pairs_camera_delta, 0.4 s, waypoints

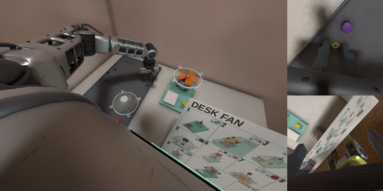R 380 6 62, 0 54 84, 38 78 -50, 110. L 31 -108 656, 0 54 84, -100 5 -3, 19. Base. Head 32 57. Camera 511, 0 -54 -84

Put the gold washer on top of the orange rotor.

R: position x=+0 y=+0 z=+0 | L: position x=+0 y=+2 z=+3 rotation rx=+0.1 ry=+0.0 rz=+0.0 grip=-3
